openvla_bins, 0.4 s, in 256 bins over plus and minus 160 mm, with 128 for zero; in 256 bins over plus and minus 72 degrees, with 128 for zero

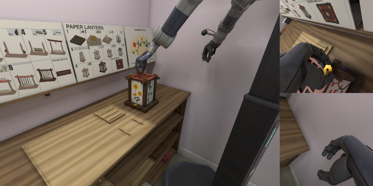R 452 -226 939, -3 91 42, 3 -42 91, 34, tips 15 23 125, 24 71 126, 6 71 125, -10 40 67, -21 39 60. L 8 -164 1004, -3 91 41, 92 -14 38, 17, tips 16 -32 124, 24 -64 125, 6 -64 125, -9 -40 62, -21 -39 55. Base. Camera 498, 3 -91 -41

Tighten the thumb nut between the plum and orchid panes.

128 128 128 128 128 128 90 128 128 128 128 128 128 128 128 128 128 128 128 128 128 128 128 129 128 127 187 154 6 128 128 128 128 128 128 128 128 128 128 127 125 127 127 126 128 128 128
